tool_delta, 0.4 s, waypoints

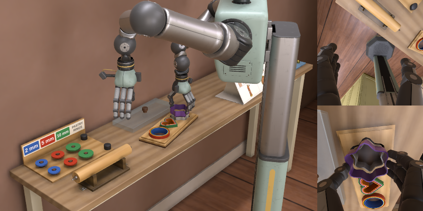R 108 986 2047, 0 100 -1, 86 0 -51, 72, tips 0 -50 145, 23 42 146, 0 39 146, -23 43 146. L -115 716 1502, 0 100 0, 19 0 98, 126, tips 0 76 145, 23 -74 147, 0 -74 147, -23 -74 147. Base. Camera 1879, 0 43 90, 100 0 0

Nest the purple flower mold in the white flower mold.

R500500510500500500485t500513500i500492499m500494499r500492499 L500500500 B500500500
